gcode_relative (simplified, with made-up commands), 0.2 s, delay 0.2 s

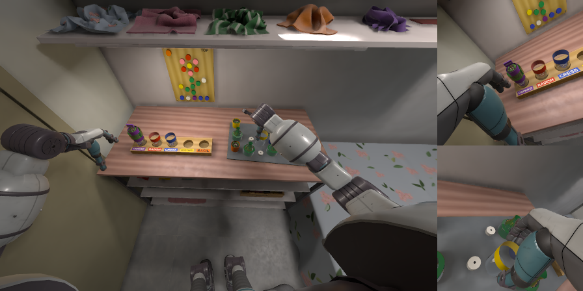R 656 -359 97, 0 0 -100, 53 -85 0, 69, tips 21 13 154, 34 102 155, 9 103 155. L 551 414 220, 0 0 -100, -100 0 0, 119, tips 21 14 152, 34 -130 154, 9 -130 154. Base. Head -8 53. Camera 122 -11 746, 60 -9 -80, -15 -99 0

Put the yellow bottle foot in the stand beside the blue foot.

T1 G91 G1 X0.0 Y0.0 Z0.0 A0.0 B0.0 C0.0 S65.3
T1 M100 (thumb) 0.2 2.9 0.0
T1 M100 (index) 0.0 -3.7 0.0
T1 M100 (middle) 0.0 -2.8 0.0
